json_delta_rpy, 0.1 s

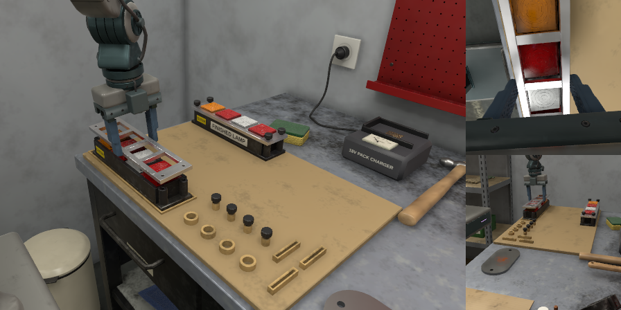R 405 277 85, 8 0 -100, 100 3 8, 67. Base. Camera 110 -321 415, 60 65 -48, 75 -66 5

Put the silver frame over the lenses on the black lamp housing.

{"arm": {"position": {"x": 0.1, "y": -1.6, "z": -1.0}, "grip": 0.52}}
